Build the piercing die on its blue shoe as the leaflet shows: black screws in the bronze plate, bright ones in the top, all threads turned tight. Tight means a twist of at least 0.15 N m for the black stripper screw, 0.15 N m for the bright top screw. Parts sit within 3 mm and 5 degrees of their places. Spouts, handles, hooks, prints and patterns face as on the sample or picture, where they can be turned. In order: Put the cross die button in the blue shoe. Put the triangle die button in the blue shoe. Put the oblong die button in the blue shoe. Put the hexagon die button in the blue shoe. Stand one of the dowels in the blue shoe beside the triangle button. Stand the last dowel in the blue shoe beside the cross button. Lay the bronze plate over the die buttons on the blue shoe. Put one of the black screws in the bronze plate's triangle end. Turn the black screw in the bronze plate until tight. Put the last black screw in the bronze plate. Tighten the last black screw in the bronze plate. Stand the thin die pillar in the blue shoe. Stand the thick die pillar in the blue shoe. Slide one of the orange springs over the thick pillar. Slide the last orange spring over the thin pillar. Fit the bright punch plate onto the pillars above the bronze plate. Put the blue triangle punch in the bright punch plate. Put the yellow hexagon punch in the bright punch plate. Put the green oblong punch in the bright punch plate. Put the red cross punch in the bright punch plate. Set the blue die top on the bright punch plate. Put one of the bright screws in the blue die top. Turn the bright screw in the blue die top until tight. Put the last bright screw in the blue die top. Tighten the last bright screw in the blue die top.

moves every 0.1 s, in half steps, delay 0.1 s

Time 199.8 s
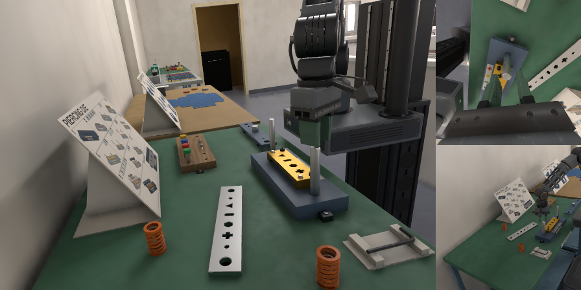C520 R541549380500600500425500434030e569458447

R477512388490516496500
R476530378487520493500
R476542375486522491500
R476552381487522490500
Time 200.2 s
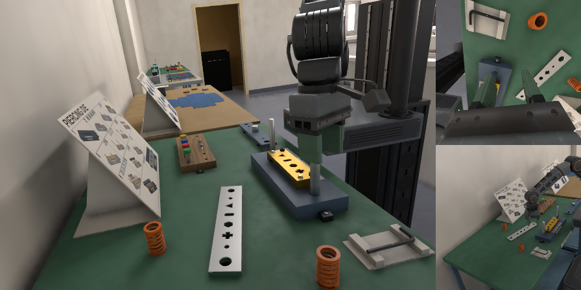C520 R537552356504600493417499444049e563475431

R479562389489520491500
R483572414492514494500
R489574440494508497500
R493560470
